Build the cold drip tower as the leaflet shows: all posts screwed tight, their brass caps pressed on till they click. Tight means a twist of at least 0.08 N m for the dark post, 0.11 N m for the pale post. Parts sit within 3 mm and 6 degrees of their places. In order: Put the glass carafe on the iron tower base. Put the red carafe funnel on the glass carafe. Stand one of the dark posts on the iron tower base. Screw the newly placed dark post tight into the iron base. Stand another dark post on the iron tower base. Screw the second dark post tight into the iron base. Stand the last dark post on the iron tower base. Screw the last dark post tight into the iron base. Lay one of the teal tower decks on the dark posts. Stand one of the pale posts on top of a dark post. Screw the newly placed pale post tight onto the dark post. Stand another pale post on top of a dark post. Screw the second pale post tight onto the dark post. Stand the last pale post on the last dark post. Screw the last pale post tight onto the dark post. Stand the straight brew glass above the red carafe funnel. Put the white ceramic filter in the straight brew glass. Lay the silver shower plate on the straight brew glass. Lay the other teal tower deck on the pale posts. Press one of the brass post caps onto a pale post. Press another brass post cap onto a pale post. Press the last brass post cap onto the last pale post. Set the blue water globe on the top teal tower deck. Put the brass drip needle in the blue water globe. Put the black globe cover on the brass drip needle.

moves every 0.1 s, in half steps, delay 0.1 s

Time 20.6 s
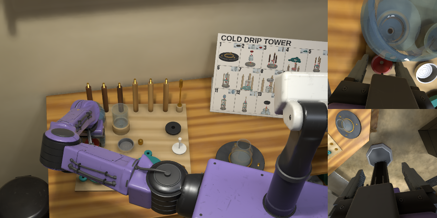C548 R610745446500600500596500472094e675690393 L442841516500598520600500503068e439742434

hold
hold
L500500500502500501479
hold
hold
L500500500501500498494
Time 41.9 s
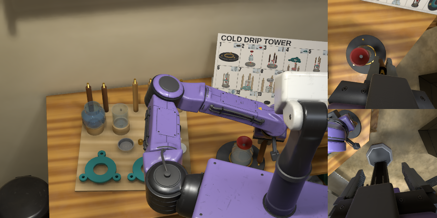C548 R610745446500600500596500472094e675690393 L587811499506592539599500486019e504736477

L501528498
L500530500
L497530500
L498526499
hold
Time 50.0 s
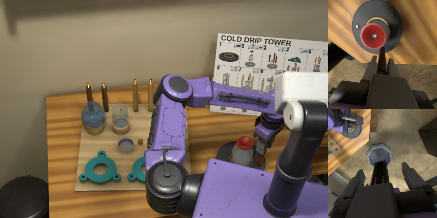C548 R610745446500600500596500472094e675690393 L588817495500600500571500570029e510736477

L500500500500496500484
hold
hold
hold
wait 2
L500500500500526500490e494512501
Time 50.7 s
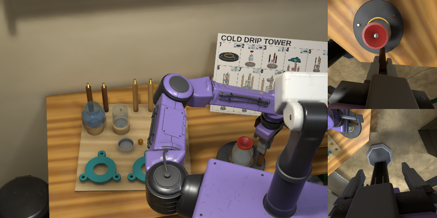C548 R610745446500600500596500472094e675690393 L587817495500600500567500574019e510735477

L500500500500554500500
L500500500500598500500e490524500
L500500500500630500500e490528500
L500500500500654500500e486538499
L500500500500666500500
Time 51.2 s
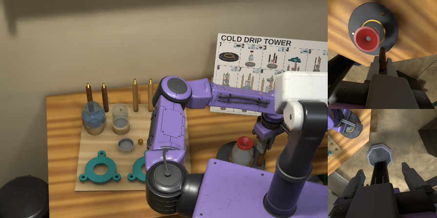C548 R610745446500600500596500472094e675690393 L588817495500600500590500543019e509738477

L500500500500670500500e491538498
L499500502500672500500
L497500500500672500500e494534498
L497500500500672500500e492534497
L497500500500672500500e494540495
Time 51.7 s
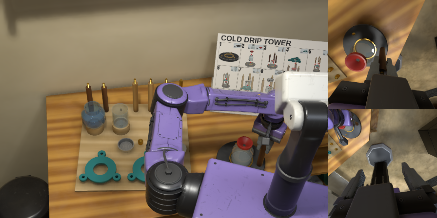C548 R610745446500600500596500472094e675690393 L588817495500600500580500440019e507744477

L497500500500672500500
L497500500500672500500e497534495
L497500500502672501500
L496500502502672501500e499532494
L496500502502674501500
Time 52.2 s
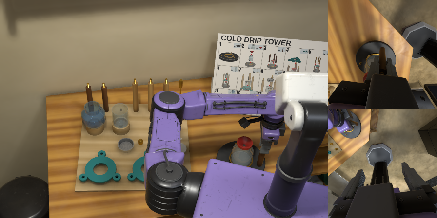C548 R610745446500600500596500472094e675690393 L588817495501600500492500400019e506751476

L498500503502674501500e501532493
L498500503502674501500
L498500503502672501500e503530492
L498500503502672501500
L498500503502672501500e500532490
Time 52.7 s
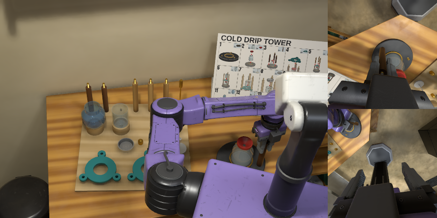C548 R610745446500600500596500472094e675690393 L588817494500600499403500475019e506756475

L498500503502672501500
L498500503500672500500e500530490
L499500504500668500500
L499500504500648500500e502524491
L499500504500616500510
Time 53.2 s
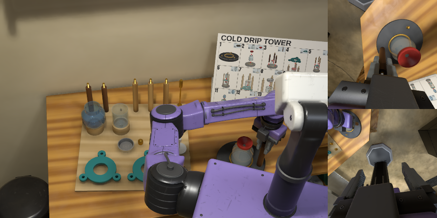C548 R610745446500600500596500473094e675690393 L587817495500600499435500576019e506761473

L500500503500552500508
L500500500500490500500e500500500
L501500498500422500500e498490503
L500500497501376498500
L501500498501348498500e497478508
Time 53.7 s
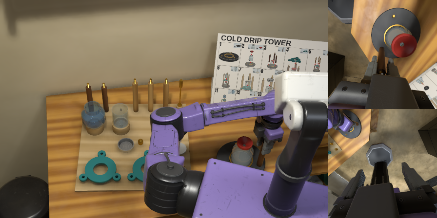C548 R610745446500600500596500472094e675690393 L587817495500600500463500593027e506763473

L500500500500334500500e497476508
L500500500500330500500e499478507
L500500500500328500500
L500498500500328500500e499474507
L500498500500328500500
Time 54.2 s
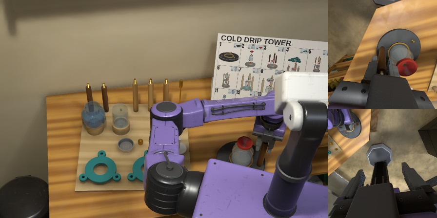C548 R610746446500600500596500472094e675690393 L588817495500600500401500516027e506758474

L498498499500328500500e501476506
L500500500500328500500
L500500500500328500500e501476506
L500500500500328500500
L500500500500328500500e499474504
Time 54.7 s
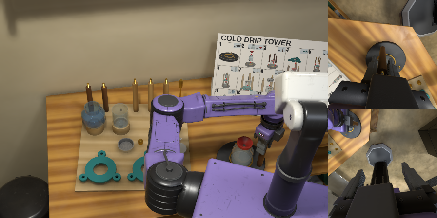C548 R610745446500600500596500472094e675690393 L587817495500600500443500418027e506753476

L500500500500328500500
L500500500500326500500e500474503
L500498500500326500500
L500500500500326500500e503472502
L500498500500328500500
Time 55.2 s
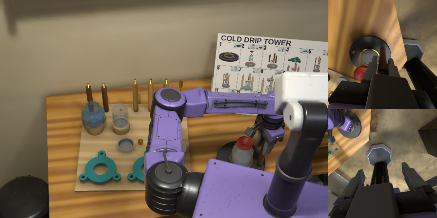C548 R610745446500600500596500472094e675690393 L587817495500600500549500413027e507747477

L498500499498328499500e503472502
L500498500501328498500
L500500500501328498500e506468502
L500500500500332500500
L500500500500352500500e507472501
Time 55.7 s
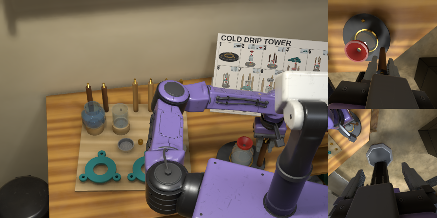C548 R610745446500600500596500472094e675690393 L587817495500600500600500506027e508741477

L500498500500384500486
L500498500500448500500
L500500500500510500500
L500500500500578500500e493520499
L500500500500624500500
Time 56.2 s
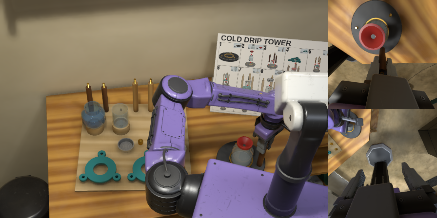C548 R610745446500600500596500472094e675690393 L587817495500600500576500565019e509737477

L500500500500652500490e486540499
L500500500500666500500
L500500500500670500500e490542497
L498500499500672500500
L497500500500672500500e492538497
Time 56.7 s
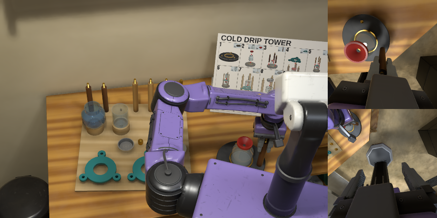C548 R610745446500600500596500472094e675690393 L588817495500600500598500480019e508742477

L497500500500672500500
L497500500500672500500e495534496
L497500500500672500500e498532496
L497500500500672500500e497534495
L496500502502672501500e499534494
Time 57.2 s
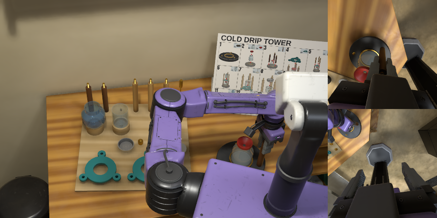C548 R610746446500600500596500472094e675690393 L588817495501600500536500407019e506749477

L496500502502672501500
L496500502502672501500e498530493
L498500503502672501500
L498500503502674501500e501530493
L498500503502674501500
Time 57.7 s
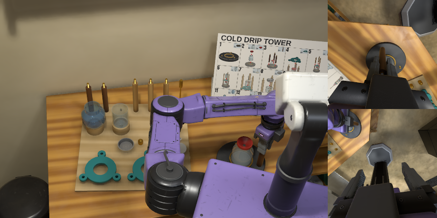C548 R610745446500600500596500472094e675690393 L588817495501600500432500427019e506755475

L498500503502672501500e502532491
L498500503500672500500
L498500503500672500500e500528490
L499500504500672500500
L499500504500668500500e502526491
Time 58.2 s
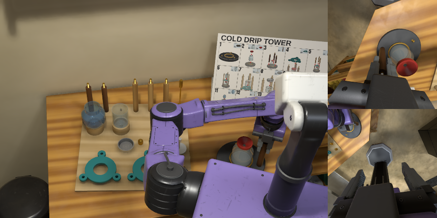C548 R610745446500600500596500472094e675690393 L588817494500600499405500530019e506760474

L499500504500648500500
L499500504500620500500
L500500503500578500500e499514494
hold
hold
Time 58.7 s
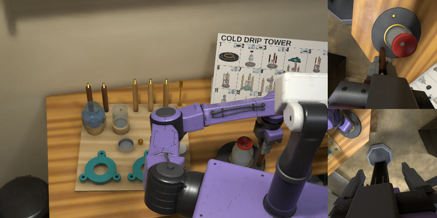C548 R610745446500600500596500472094e675690393 L587817495500600500472500596019e506763473

hold
L500500503500502500500
hold
hold
hold
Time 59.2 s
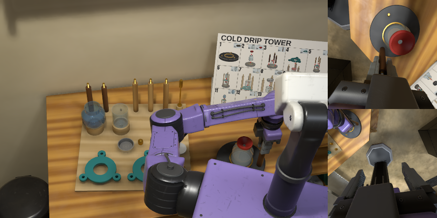C548 R610745446500600500596500472094e675690393 L587817495500600500484500599019e506764472

L500500503500474500510
L500500503500444500508
L500500500500402500500e499488504
L501500498500368500500
L500498497500346500500e498482506
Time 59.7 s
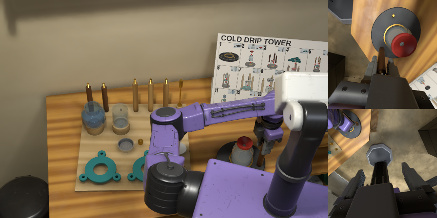C548 R610745446500600500596500472094e675690393 L587817495500600500470500595027e506763473

L500498500500334500500
L500500500500330500500e495478506
L499500502500328500500
L500500500500328500500e499476507
L500500500500328500500e499474507
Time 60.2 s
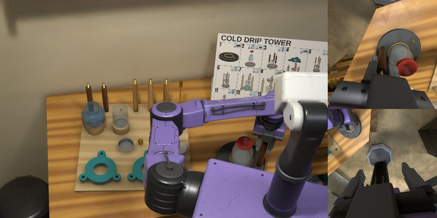C548 R610745446500600500596500472094e675690393 L588817495500600500401500516027e506758474

L500500500500328500500e501478506
L500500500500328500500
L498500499500328500500e502472507
L500498500500328500500e502470507
L500498500500328500500e503474505
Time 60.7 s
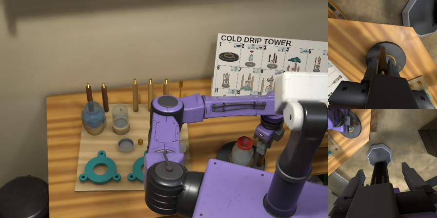C548 R610745446500600500596500472094e675690393 L588817495500600500434500425027e506753476

L500500500500328500500
L500500500500326500500e506470505
L500500500500326500500
L500498500498326499500e505472504
L500498500498328499500
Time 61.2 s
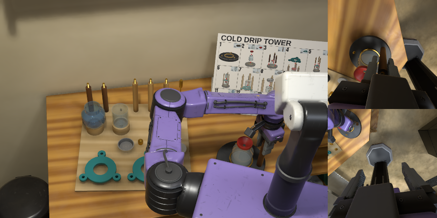C548 R610745446500600500596500472094e675690393 L587817495500600500549500413027e507748477

L498500499498328499500e508470503
L498500499500328500500e506466502
L500500500500328500500
L501498498500332500500e509464502
L500498500500352500500
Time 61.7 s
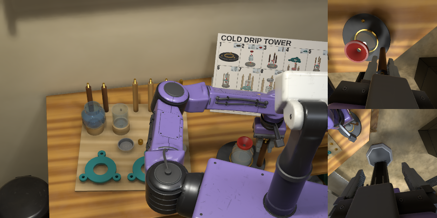C548 R610745446500600500596500472094e675690393 L587817495500600500600500495027e508741477

L500500500500384500486e507480501
L500500500500446500500
L500500500500510500500
L500500500500578500500e493520499
L500500500500624500500
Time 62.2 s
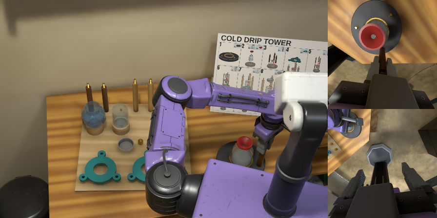C548 R610745446500600500596500472094e675690393 L587817495500600500574500567019e509737477

L500500500500654500500e488540499
L500500500500666500490
L498500499500670500500e491538498
L498500499500672500500e494536498
L497500500500672500500e492538497
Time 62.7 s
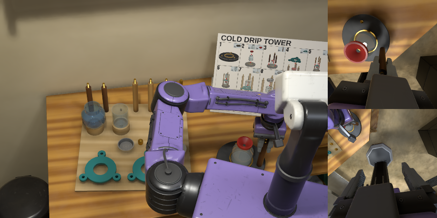C548 R610745446500600500596500472094e675690393 L588817495500600500600500491019e507743477

L497500500500672500500
L497500500500672500500e498534496
L497500500500672500500
L497500500500672500500e497534495
L496500502500672500500e495534493
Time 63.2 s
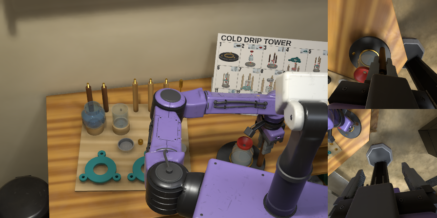C548 R610746446500600500596500472094e675690393 L588817495500600500525500403019e506749476

L496500502500672500500
L496500502502674501500e498530493
L496500502502672501500
L498500503502672501500e499530492
L498500503502672501500
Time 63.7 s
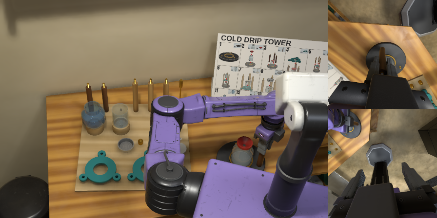C548 R610745446500600500596500472094e675690393 L588817494500600500431500427019e506755475

L498500503502672501500e502530491
L498500503500672500500
L498500503500672500500e502530491
L499500504500672500500
L499500504500670500500e500528490
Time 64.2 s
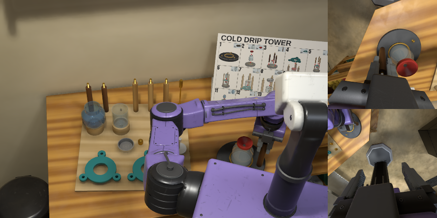C548 R610745446500600500596500473094e675690393 L588817494500600500404500530019e506760474

L499500504500648500500
L499500504500616500510
L500500503500552500508e500508497
L500500503500490500500
L500500500500424500500e499494502
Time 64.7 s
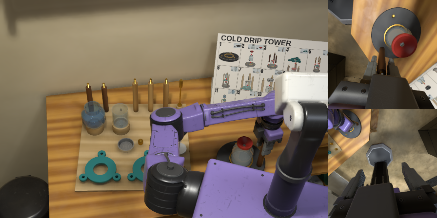C548 R610745446500600500596500472094e675690393 L587817495500600500474500596027e506763473

L501498498500376500500
L500498500500348500500e498480506
L500498500500334500500
L498500499500330500500e497478508
L500500500500328500500e497476508
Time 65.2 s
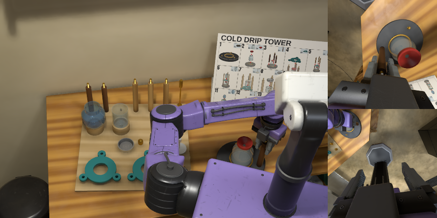C548 R610745446500600500596500472094e675690393 L588817495500600500418500557027e506760474

L500500500500328500500e499478507
L500500500500328500500e499476507
L500500500500328500500
L500500500500328500500e502472507
L500500500500328500500e501472506
